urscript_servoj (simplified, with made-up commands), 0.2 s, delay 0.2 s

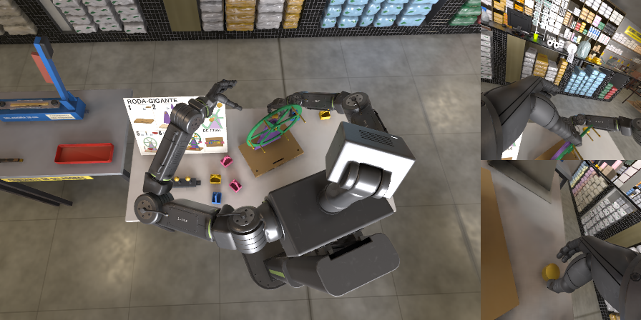R joints 68 30 -115 54 -52 17 136, 602 -186 34, -1 0 -100, 74 67 0, 43, tips 13 12 105, 20 67 105, 5 67 105, -8 34 56, -18 33 50. L joints 55 52 -33 120 89 -56 67, 480 79 505, -17 -87 -47, -98 19 0, 81, tips 13 10 103, 18 -89 104, 3 -89 105, -11 -90 102, -24 -88 86. Torso joints 814. Base. Camera 12 262 1228, 33 -14 -93, -38 -93 1
right: servoj([1.1879, 0.5164, -2.0072, 0.9492, -0.9095, 0.2888, 2.3770])
right: rq_move(120)
right: set_thumb([0.013, 0.012, 0.105])
right: set_index([0.020, 0.067, 0.105])
right: set_middle([0.005, 0.067, 0.105])
right: set_ring([-0.008, 0.034, 0.056])
right: set_little([-0.018, 0.033, 0.050])
left: servoj([0.9633, 0.9008, -0.5821, 2.0918, 1.5582, -0.9755, 1.1764])
left: rq_move(0)
left: set_thumb([0.013, 0.010, 0.103])
left: set_index([0.018, -0.089, 0.104])
left: set_middle([0.003, -0.089, 0.105])
left: set_ring([-0.011, -0.090, 0.102])
left: set_little([-0.024, -0.088, 0.086])
set_torso([0.814])
set_base([0.000, 0.000, 0.0000])

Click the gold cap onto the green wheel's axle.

right: servoj([1.1133, 0.4846, -1.9323, 0.8579, -0.8868, 0.3086, 2.2885])
right: rq_move(119)
right: set_thumb([0.012, 0.011, 0.105])
right: set_ring([-0.009, 0.034, 0.055])
right: set_little([-0.018, 0.032, 0.050])
